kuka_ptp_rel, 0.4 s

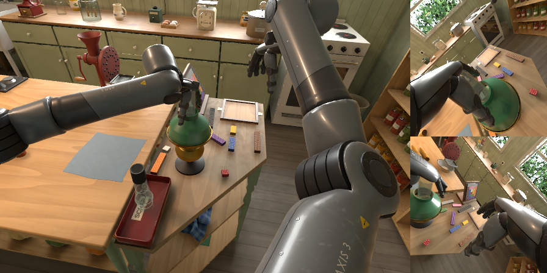R joints 77 49 -39 57 77 -77 -9, 761 -272 365, 1 0 -100, 88 48 1, 85, tips 17 -4 124, 28 97 125, 6 98 124, -17 98 121. L joints 77 20 -59 68 47 -70 51, 724 -65 249, 1 -4 -100, -98 20 -2, 96, tips 17 14 121, 29 -104 124, 6 -105 125, -18 -105 121. Torso joints 669. Camera 136 -209 663, 75 11 -65, 18 -98 4

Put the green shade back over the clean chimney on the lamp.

R: PTP_REL {A1 -0.02, A2 0.04, A3 0.01, A4 0.07, A5 0.00, A6 -0.01, A7 0.03}
R: GRIP(85.2)
L: PTP_REL {A1 0.18, A2 -0.01, A3 0.11, A4 -0.06, A5 0.11, A6 -0.15, A7 -0.08}
L: SET_thumb({thumb_x -0.2, thumb_y -1.9, thumb_z 0.5})
